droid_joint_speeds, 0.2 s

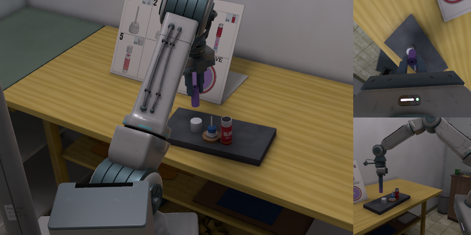R joints 27 46 24 82 -20 57 -30, 641 -132 152, 0 0 -100, 50 -86 0, 23. Torso joints 566. Base. Camera -708 -140 993, 82 4 -57, 1 -100 -5

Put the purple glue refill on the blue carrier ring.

[0.34, -0.33, 0.04, 0.50, 0.06, -0.17, -0.21, 0.83, 0.002, 0.000, 0.000, 0.00]
